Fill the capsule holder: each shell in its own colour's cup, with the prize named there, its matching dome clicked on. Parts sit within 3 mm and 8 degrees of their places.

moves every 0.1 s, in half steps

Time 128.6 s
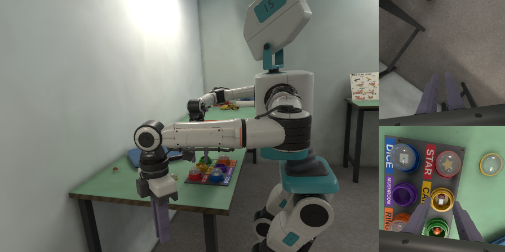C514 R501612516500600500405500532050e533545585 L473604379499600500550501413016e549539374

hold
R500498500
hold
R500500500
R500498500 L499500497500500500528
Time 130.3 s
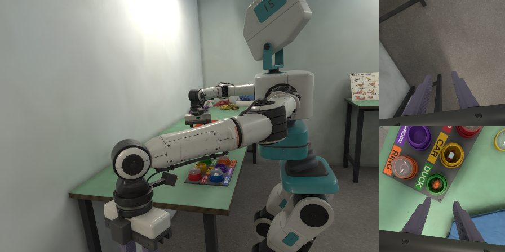C514 R503604545500600499400500497050e545541609 L467605343496600495582501442044e538535379

R500500500503500499500
hold
hold
hold
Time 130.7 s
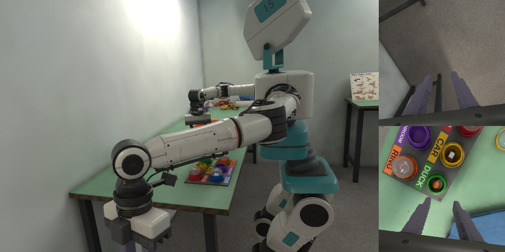C514 R503604545500600500400500497050e544541608 L467605343495600494581500442044e538535379

B500500495
B500500487
B500500477
L499500504 B499500468
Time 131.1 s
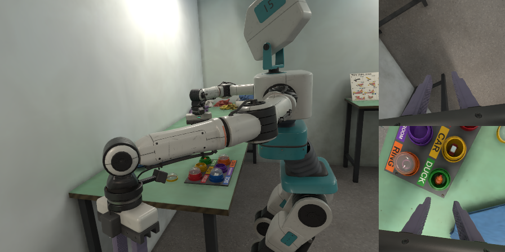C514 R505604550500600500400500502050e548541610 L459606350495600495578501438044e533535381

R499500502 B499500460
B499500452
L497500501 B500500445
B500500438
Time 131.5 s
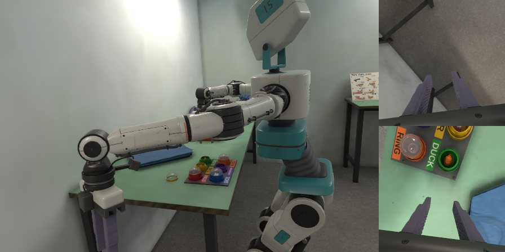C514 R514604565500600500402500517050e564541617 L437606374494600496568501427044e517535392

R502500501 B499500432
B499500427
R502500501 B499500424
L499500502 B499500421
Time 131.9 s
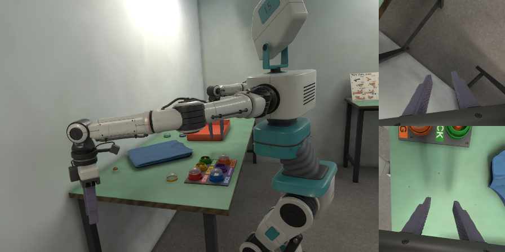C514 R529604580500600500407500536050e591541622 L416606409494600497552500415044e495535413

B499500420
B499500419
B499500420
B499500422
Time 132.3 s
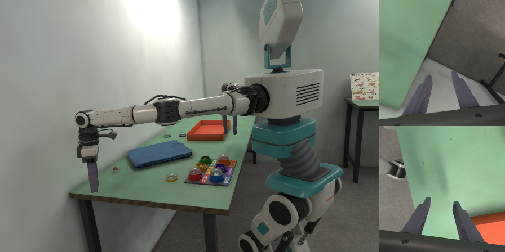C514 R553604597500600500420500560050e621541621 L398606463493600498527500404044e477535442

B499500425
L500500500500500500500 B499500428
B499500433
B499500439
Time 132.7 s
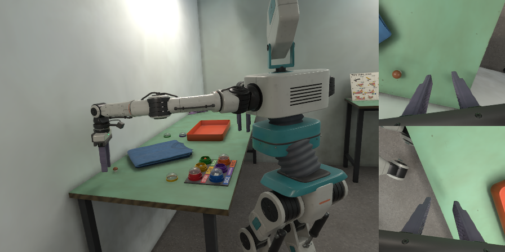C514 R573604605500600500433500574050e647541614 L395606503493600499508500400044e467535471

L499500497 B500501446
B500501454
R498500499 L499500497 B500500462
B499499470
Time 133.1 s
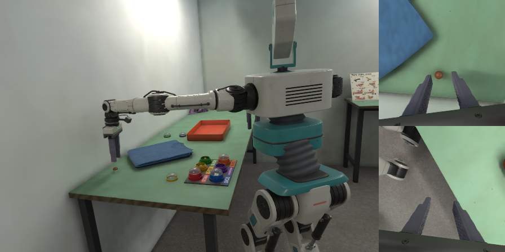C514 R589604608500600500446500584050e663541606 L397606535493600500493500400044e464535491

L501498498 B499500479
L499500497 B500500489
R496500500 L497502497
R497500501
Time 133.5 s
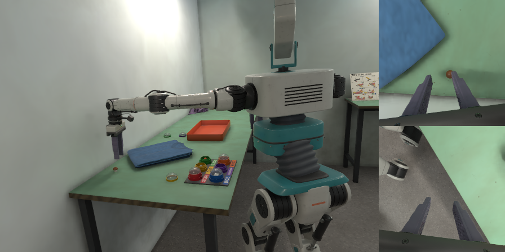C514 R592604609500600500448500586050e667541604 L398606540493600501490500401044e464535496

hold
hold
hold
R506496502500500500523 L488514491
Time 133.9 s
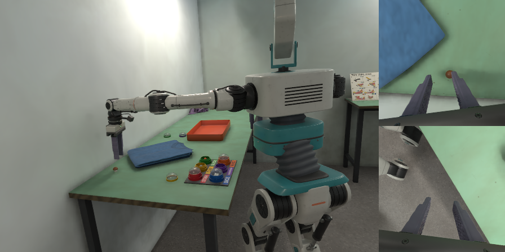C514 R592604609500600500448500586050e667541604 L398606540493600501490500401044e464535496

R512492507 L478526480
R526492515501498498500 L473530476
R543496522503496497500 L476530480
R559500530504496495500 L486530488
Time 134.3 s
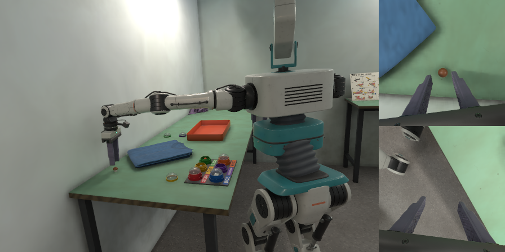C514 R600603612502600502447500585073e672540603 L393613536493600501490500401044e464536501

R571500537502496494500 L495528496
R578500542502494494500 L498528499
R580500543504494495500 L500526500
R580502543505494493500 L500518500
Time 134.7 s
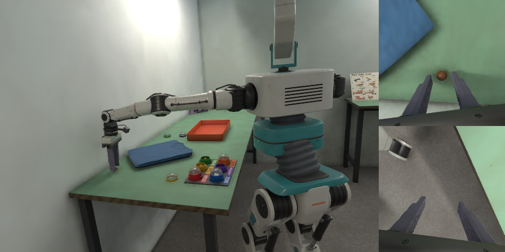C514 R617603621505600504443500582073e684539600 L393618536493600501490500401044e464538503

R580500543505494493500 L500510500500500500476
R580500543505494493500
R581500541505496493500 L500502500
R581500541504496495500
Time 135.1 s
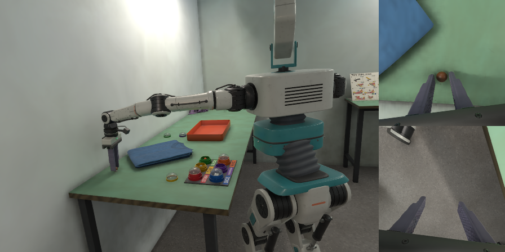C514 R635603629510599508440500580073e696539595 L393619536493600501490500401025e464539504

R580500543504494495500
R578500542505494493500
R578500542505494493500
R580500543505494493500 L500500500500500500494
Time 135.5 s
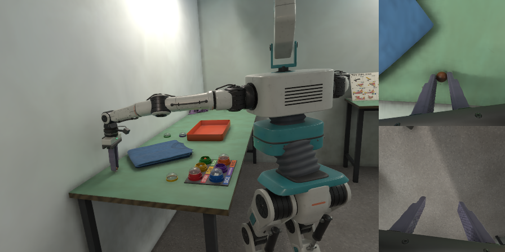C514 R652603638513599511436500577073e705538589 L393619536493600501490500401025e464539504

R575500539504496495500
R546500525
R514500508501500498500
hold
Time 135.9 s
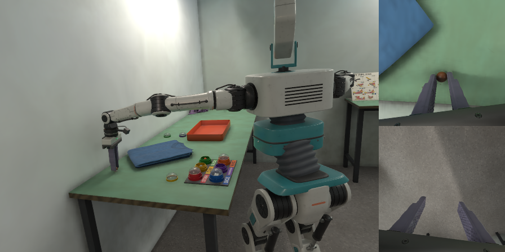C514 R661603642515598512435500576073e709538586 L393619536493600501490500401025e464539503

hold
hold
hold
R534500518503496499500 L502488501
R568500536504494495500e525494482 L507472503500502500500
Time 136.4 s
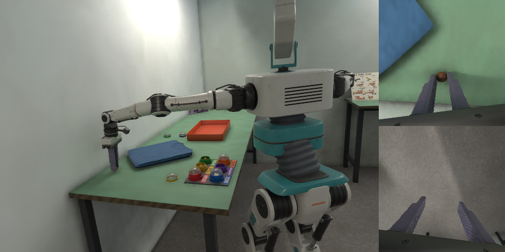C514 R661603642515598513435500576073e710538585 L393619536493600501490500401025e464538503

R582500542504496495500 L526450510500506500500
R580500543506496496500 L546440519500510500500
R580500543506494496500 L571442526500516500500
R580500543504494495500 L589450531501520498500
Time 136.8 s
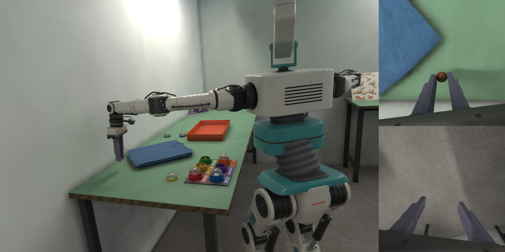C514 R681603652518597517431500573073e715538581 L402607539492600501482500402025e465537489

R580500543505494493500 L598462535499524497500
R580500543507494494500 L602474536499526497500
R581500541506494496500 L605486538499526497500e509516471
R581500541506494496500e507496494 L608494537499524497500e507516481
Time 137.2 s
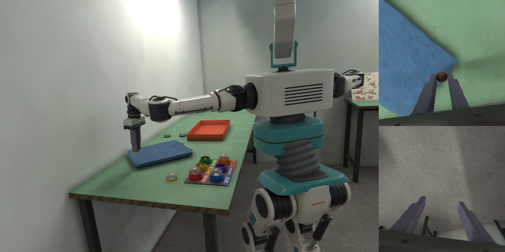C514 R699603661520596521428500569073e717538578 L424600546492600503465499406025e467540480

R578498542507494494500 L608498537500526496500
R577498544507496494500 L610502538500526496500
R580502543507496494500 L611504534500526496500
R578500542506494496500 L611502534499526497500
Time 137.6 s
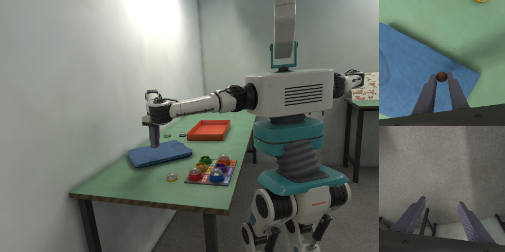C514 R717603670523594526425500567073e717538579 L447600553493600504448499415025e467541478

R576498541506494496500 L610502533499526497500
R574500541507496494500 L610504531500526496500
R564500534504496495500 L611504529500526496500
R550500526503496497500 L610502527501526498500
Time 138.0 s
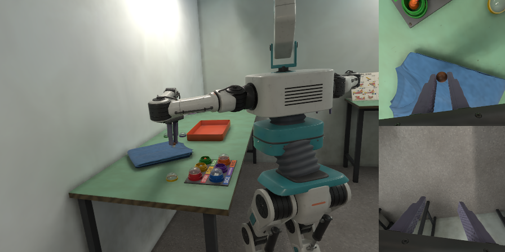C514 R733603677525592530423500564073e713539582 L471600559494600505432499426025e466539482

R533500520503498497500 L611500525501526498500
R522500511 L611500525499524497500
R509498506503500499500 L610502522499524497500
L610502520501526498500e497470568
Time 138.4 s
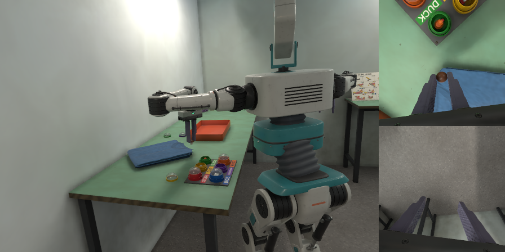C514 R738603680525592531422500563073e711539584 L495600564495600505420499440025e464535493

R500500500 L611500519501526498500e497464577
L609498518501524498500e506460588
L610502516499526497500e513464598
L610500516499526497500
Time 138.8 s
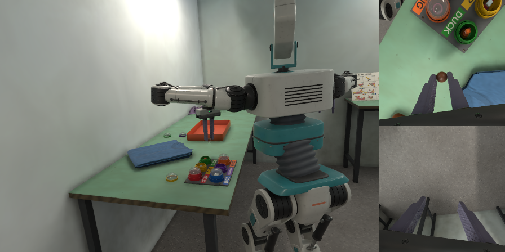C514 R738603680525591532422500563073e711539584 L519600567496600506410499457025e466527513

L613500515499526497500
L611500512501524498500
L612500510501524498500
L612500510501526498500e565476608
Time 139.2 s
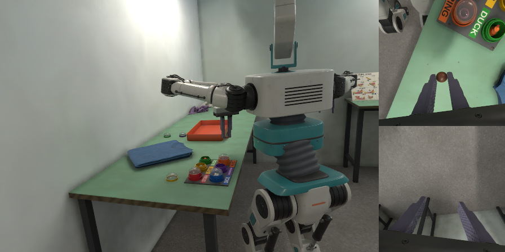C514 R738603680526591532422500563073e711539584 L544600569497600507403499475025e476521538

L612500510501526498500e576476601
L612498510501524498500e583482594
L611500508501524498500e593486585
L611500508499524497500
